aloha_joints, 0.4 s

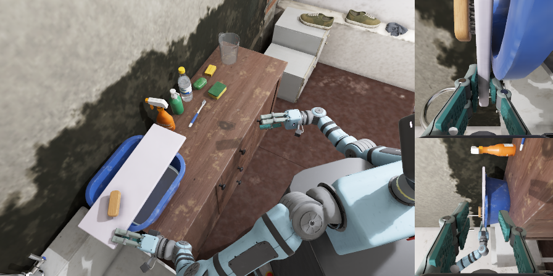R joints 34 -10 46 84 -76 -10, 484 97 159, 13 99 -1, -1 -1 -100, 45. L joints -55 67 80 -49 -68 67, 179 751 161, 47 88 0, 0 0 -100, 15. Torso joints 385. Camera -51 424 1063, 51 -7 -86, -25 -97 -7
[-0.968, 1.174, 1.392, -0.859, -1.185, 1.163, 0.12, 0.590, -0.167, 0.803, 1.469, -1.324, -0.169, 0.37, 0.385]

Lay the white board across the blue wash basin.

[-0.966, 1.168, 1.395, -0.869, -1.194, 1.194, 0.01, 0.583, -0.162, 0.819, 1.471, -1.329, -0.161, 0.37, 0.385]
